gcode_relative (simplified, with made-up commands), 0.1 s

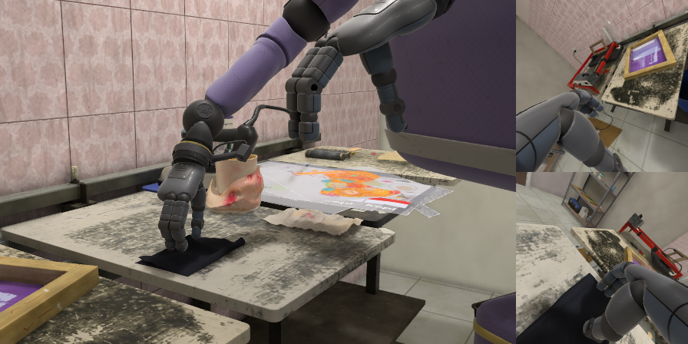R 381 -399 37, 1 2 -100, 73 69 2, 50, tips 17 8 106, 26 73 106, 7 73 106. L 349 -10 252, 0 0 -100, -100 0 0, 83, tips 17 11 104, 26 -92 107, 7 -92 107. Camera 640 399 299, -43 -89 -19, -90 43 0

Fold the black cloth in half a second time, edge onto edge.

T1 G91 G1 X4.2 Y2.3 Z-0.1 A-0.1 B-0.2 C-0.7 S31.3
